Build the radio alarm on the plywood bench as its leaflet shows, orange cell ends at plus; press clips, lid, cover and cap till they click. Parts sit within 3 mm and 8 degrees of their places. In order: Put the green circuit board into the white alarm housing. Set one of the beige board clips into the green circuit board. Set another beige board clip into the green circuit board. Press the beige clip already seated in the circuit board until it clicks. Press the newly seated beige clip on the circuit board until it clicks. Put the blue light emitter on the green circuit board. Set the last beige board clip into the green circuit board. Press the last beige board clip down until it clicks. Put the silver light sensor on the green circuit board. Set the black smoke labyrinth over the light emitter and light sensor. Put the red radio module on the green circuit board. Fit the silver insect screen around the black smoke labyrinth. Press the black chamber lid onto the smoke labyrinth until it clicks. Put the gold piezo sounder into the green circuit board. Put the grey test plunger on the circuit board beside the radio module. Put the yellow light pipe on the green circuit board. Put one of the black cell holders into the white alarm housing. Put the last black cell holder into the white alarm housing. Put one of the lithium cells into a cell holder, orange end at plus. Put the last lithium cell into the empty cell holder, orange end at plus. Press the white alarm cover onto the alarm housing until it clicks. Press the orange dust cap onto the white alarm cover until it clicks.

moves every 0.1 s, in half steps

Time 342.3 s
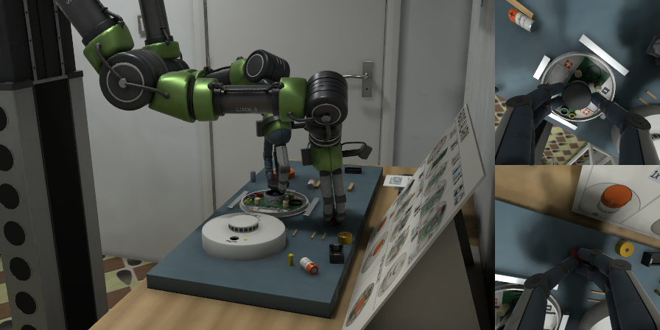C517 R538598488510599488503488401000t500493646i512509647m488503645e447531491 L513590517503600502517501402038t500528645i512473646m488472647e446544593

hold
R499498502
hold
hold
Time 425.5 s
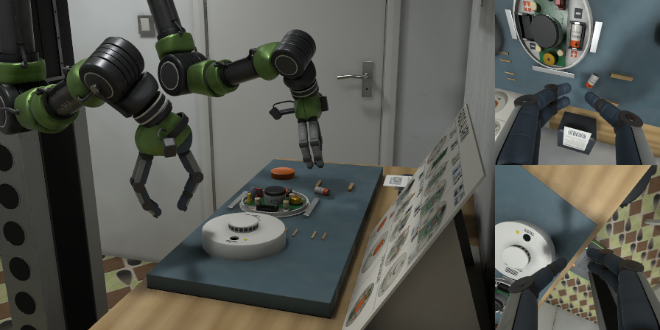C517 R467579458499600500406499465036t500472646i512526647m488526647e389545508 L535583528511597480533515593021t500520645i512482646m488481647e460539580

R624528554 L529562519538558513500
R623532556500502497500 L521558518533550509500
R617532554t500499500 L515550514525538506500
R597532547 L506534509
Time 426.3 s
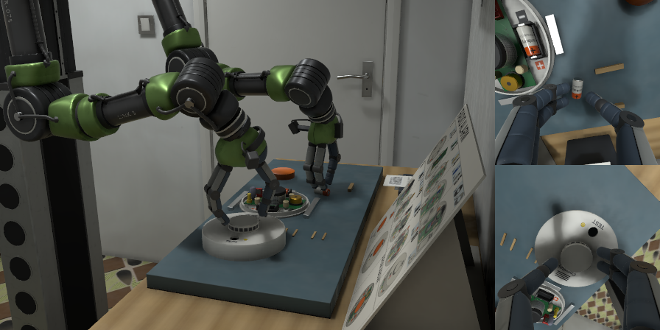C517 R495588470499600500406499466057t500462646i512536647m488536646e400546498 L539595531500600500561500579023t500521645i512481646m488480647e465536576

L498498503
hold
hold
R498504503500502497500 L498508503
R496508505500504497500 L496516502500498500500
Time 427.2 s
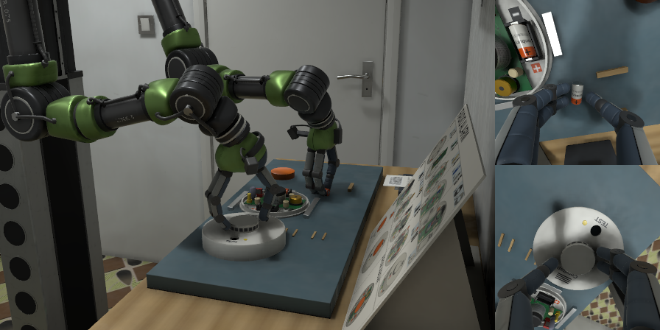C517 R495591471501600500405501468057t500462646i512536647m488536646e399546499 L539598532500600500560500580023t500521645i512481646m488480647e464536576

hold
Rt500504500i500496500m500496500 L499500502t500496500i500504500m500505500
Rt500505500i500495500m500495500 Lt500495500i500505500m500506500
Rt500505500i500495500m500495500 Lt500495500
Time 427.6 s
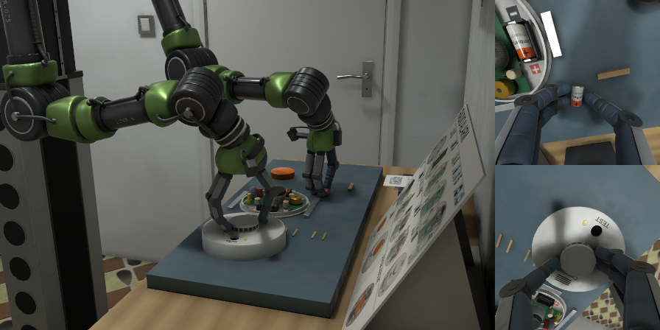C517 R495592471501600500405501468052t500465646i512534647m488534646e399546499 L539599532500600500561500580018t500518645i512483646m488483647e464536576

Rt500505500i500495500m500495500 Lt500495500i500505500m500506500
Rt500501500i500499500m500499500 Lt500498500i500505500
Rt500504499i500497499m500498500 Lt500497498i500502499m500503498
Rt500507498i500494499m500495499 Lt500494497i500503498m500505497
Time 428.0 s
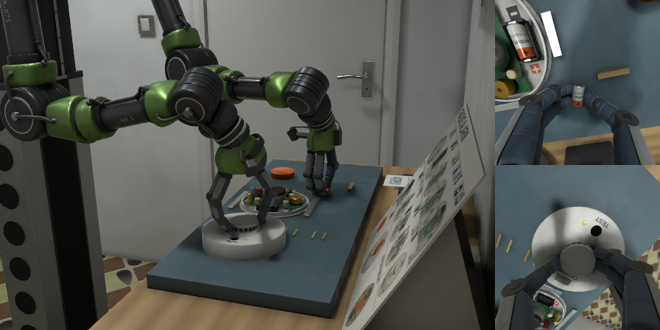C517 R495592471501600500405501468049t500467646i512532647m488532647e399546499 L539599532500600500560500580013t500516646i512486647m488486647e464536576

Lt500493497i500503498
Rt500507499i500494499m500494499 Li500504499
hold
hold
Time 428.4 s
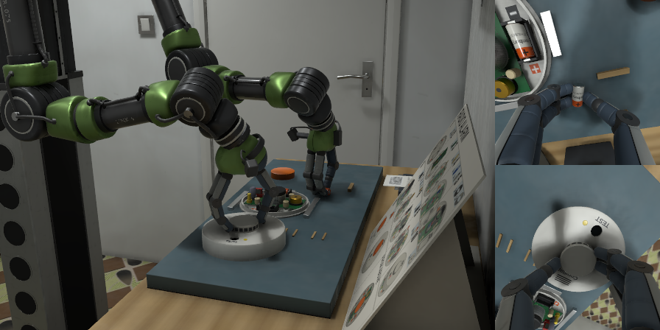C517 R495592471501600500405501468047t500468645i512532647m488532647e399546499 L539599532500600500560500580012t500515645i512486647m488486646e464536576

Li500505498
hold
hold
L494488498500488500500
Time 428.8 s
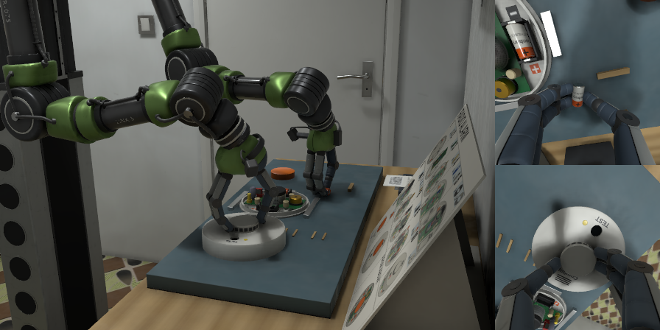C517 R495592471501600500405501468047t500468645i512532647m488532647e399546499 L539599532500600500560500580012t500515645i512486646m488486646e464536576

L489476494499474502500
L484470488496450502500
L478470483493432502500
L470472480479424495500
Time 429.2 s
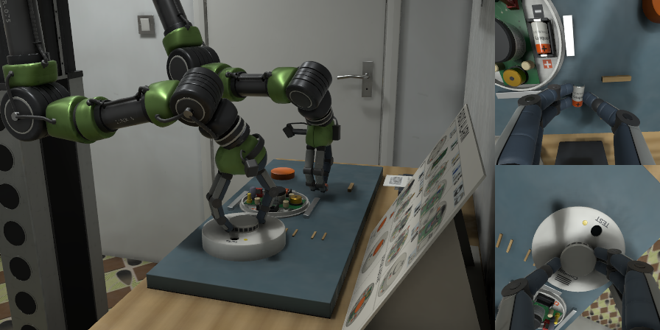C517 R495592471501600500405501468047t500468645i512532647m488532647e399546499 L537595530500600498543502590012t500515645i512486646m488486646e466535574

L465474479466424485500
L464478481455426479500
L465480484449428477500
L468482483447426481500
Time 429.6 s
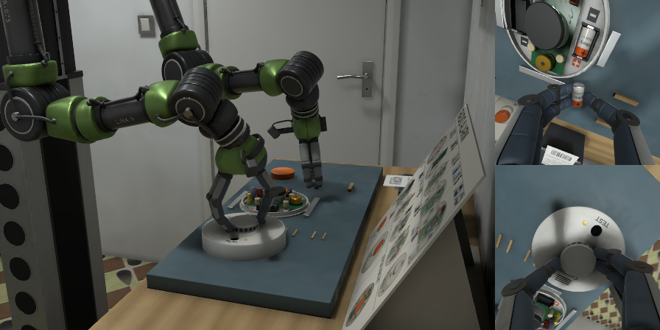C517 R495592471501600500405501468047t500468645i512532647m488532647e399546499 L532592526513597480506519598012t500515645i512486646m488486646e461538579

L469484485448424486500
L470486483450420493500
L472486484453418500500
L473488483457416508500
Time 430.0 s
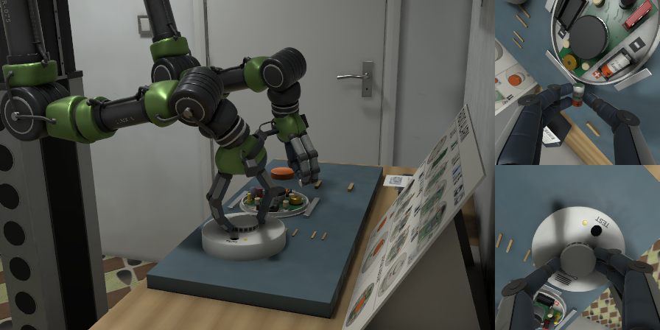C517 R495592471501600500405501468047t500468645i512532647m488532647e399546499 L528590523531588465469544584012t500515645i512486646m488486646e453542586

L473488483460416513500
L473488483466414519500
L473488483469414525500
L474488481476414529500
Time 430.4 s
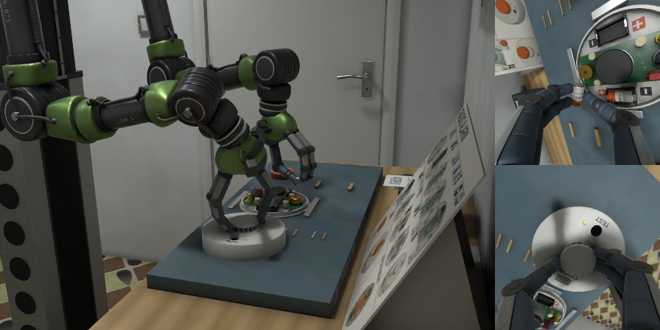C517 R495592471501600500405501468047t500468645i512532647m488532647e399546499 L525588520541584464434554552012t500515645i512486646m488486646e451543589

L473490480481414533500
L474490478488414536500
L472490477493414540500
L472490474502414541500
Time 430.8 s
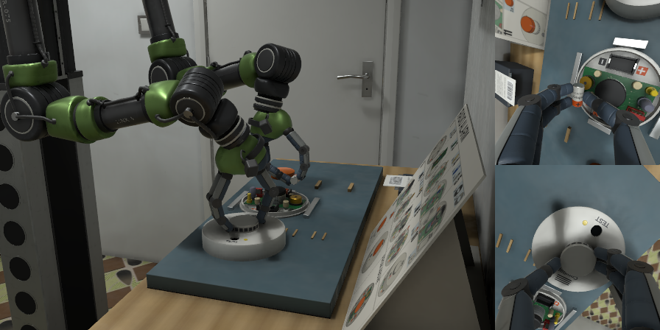C517 R495592471501600500405501468047t500468645i512532647m488532647e399546499 L521587516539589476410543511012t500515645i512486646m488486646e452542587

L470490473509416542500
L470490470520418540500
L468492469525418536500
L467496471521414525500
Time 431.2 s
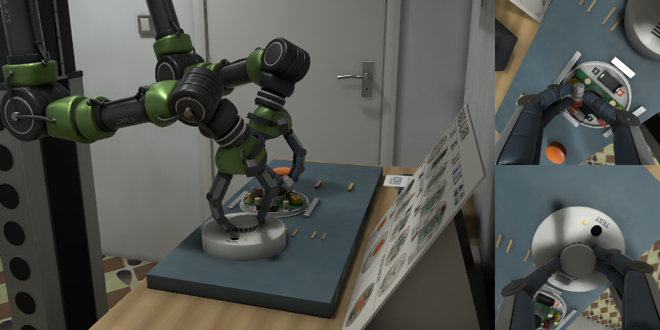C517 R495592471501600500405501468047t500468645i512532647m488532647e399546499 L517586513528596494406526476012t500515645i512486646m488486646e458539580

L467498473513410512500
L467504473508408503500
L467506473504406498500
L469516475504408495500
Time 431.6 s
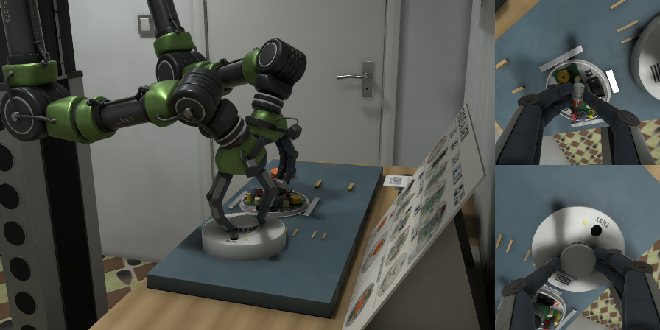C517 R495592471501600500405501468047t500468645i512532647m488532647e399546499 L512586508518597515429523433012t500515645i512486646m488486646e458539576

L471526476504414495500
L476534482502432497500
L484536488501454498500
L491528496500474497500
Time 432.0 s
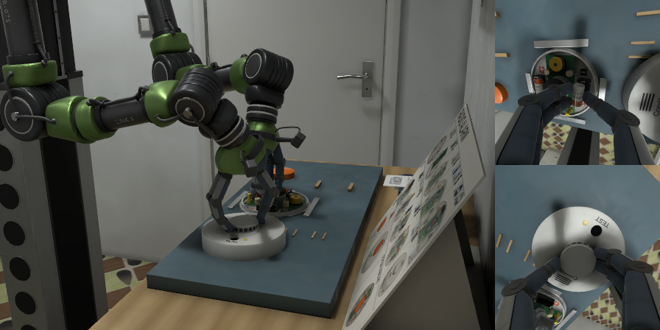C517 R495592471501600500405501468047t500468645i512532647m488532647e399546499 L508591505512597523461526412012t500515645i512486646m488486646e456539576

hold
hold
hold
R499498502
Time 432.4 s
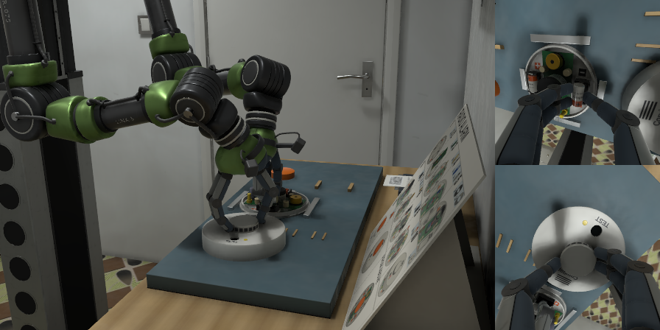C517 R495592471501600500405501468047t500468645i512532647m488532647e399546499 L507593505511596524466526410012t500515645i512486646m488486646e455539576

hold
L497498500499500502500
L496500502501496506500
L494502501501492508500
L496506502502492507500
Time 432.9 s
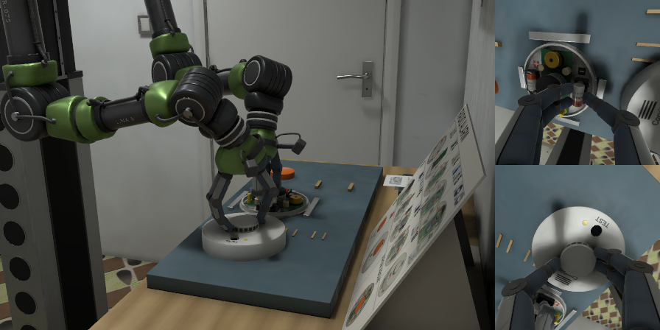C517 R495592471501600500405501468047t500468645i512532647m488532647e399546499 L507593505508597524467526409012t500515645i512486646m488486646e455539576

L496510502
L498508503
hold
hold
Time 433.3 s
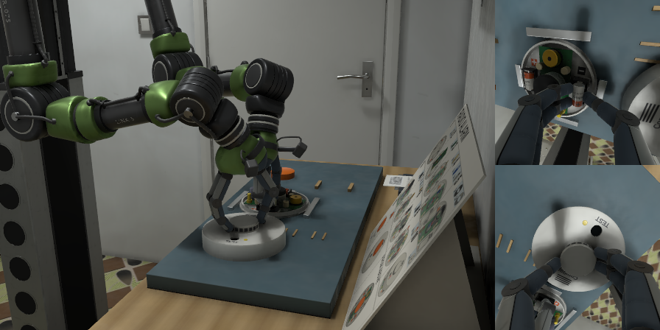C517 R495592471501600500405501468047t500468645i512532647m488532647e399546499 L507594505507597525469526409012t500515645i512486646m488486646e456539576

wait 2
L499502502
L499504502502500501500t500496499i500504499m500504499
Lt500499500i500501500m500501500
Lt500501500i500499500m500499500
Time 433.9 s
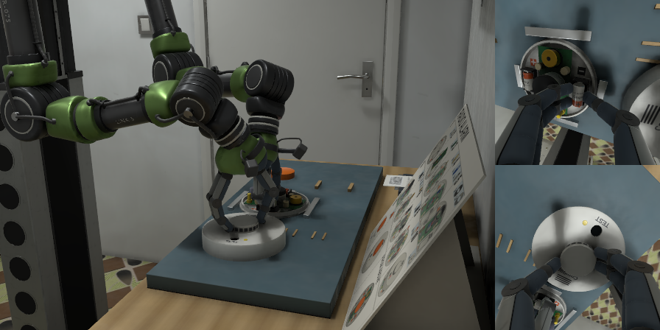C517 R495592471501600500405501468047t500468645i512532647m488532647e399546499 L507595505506596526469526409013t500516645i512486646m488486647e456539575

Lt500502500i500498500m500498500
hold
hold
L499496502i500498500m500498500
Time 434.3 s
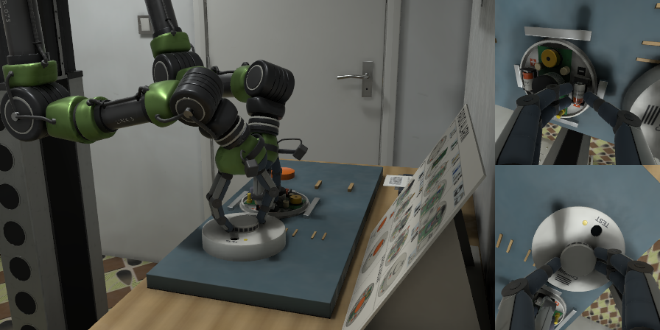C517 R495592471501600500405501468047t500468645i512532647m488532647e399546499 L507595505506596526468526409016t500518645i512484646m488484647e456539575

L499482502
L499466502i500499500
L499452502
L498446503t500501500
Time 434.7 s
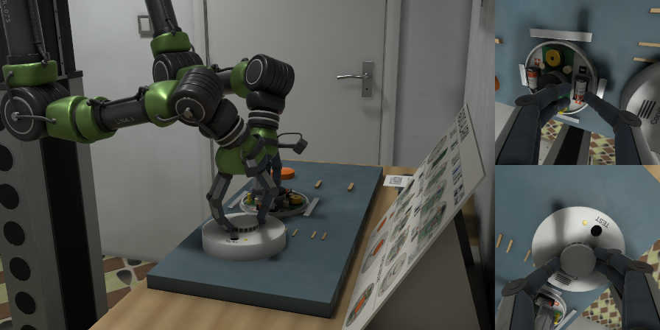C517 R495592471501600500405501468047t500468645i512532647m488532647e399546499 L507591505506596526468526409018t500518645i512483647m488483647e456539575

L499456502
Li500499500
hold
hold
